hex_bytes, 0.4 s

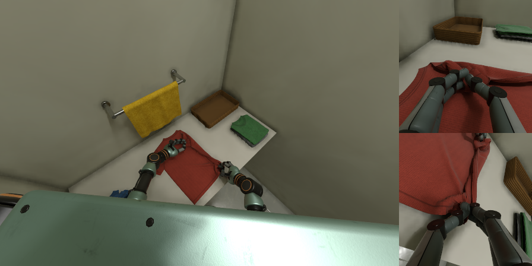R 128 750 256, -38 68 63, 25 -58 77, 0, tips 0 -1 145, 12 -2 146, -12 9 148. L -104 754 416, 56 42 71, 78 0 -62, 0, tips 0 7 147, 12 -2 147, -12 -6 148. Base. Head 5 57. Camera 790, 0 84 54, 100 0 0

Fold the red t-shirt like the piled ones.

80581F7E86D18304EBFFF8008008008008008008008008007F67FC7E58187FF7F3FFF800800800800800800800800800800800800800800
